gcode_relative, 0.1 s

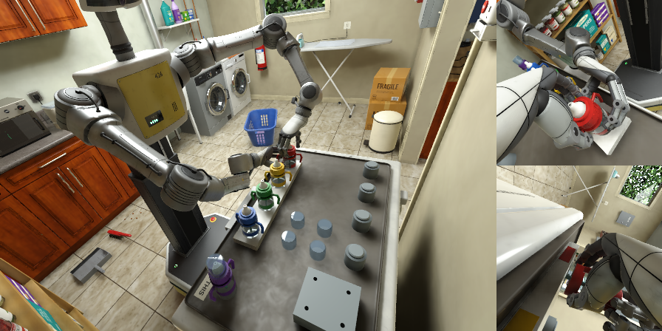R 524 233 51, 90 32 -30, -33 94 0, 50, tips 13 17 134, 25 84 135, 7 84 136, -11 84 131. L 536 237 120, 0 1 -100, 41 91 1, 66, tips 12 -10 134, 25 -92 135, 6 -92 135, -12 -93 131. Base. Camera 853 -501 658, -48 64 -60, 86 49 -16

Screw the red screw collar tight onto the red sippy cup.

T1 G91 G1 X0.0 Y0.0 Z0.0 A0.0 B0.0 C0.0 S35.5
T2 G91 G1 X-0.4 Y0.5 Z0.1 A0.0 B0.3 C12.1 S66.2
